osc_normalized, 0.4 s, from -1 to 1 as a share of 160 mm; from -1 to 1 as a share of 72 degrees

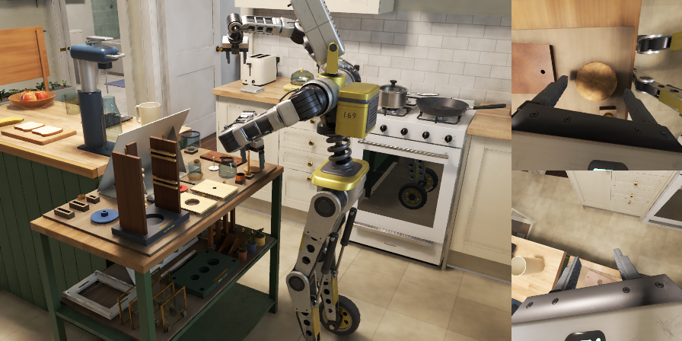R 558 -206 451, 25 -51 -82, -90 -44 0, 60. L 382 -41 49, -4 -12 -99, -96 29 0, 101. Base. Camera -515 1631 804, 43 -82 -38, -88 -47 1

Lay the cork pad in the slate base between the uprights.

[0.000, 0.000, 0.000, 0.000, 0.000, 0.000, -0.10, -0.004, -0.009, -0.106, 0.000, 0.000, 0.000, -0.84, 0.000, 0.000, 0.000]
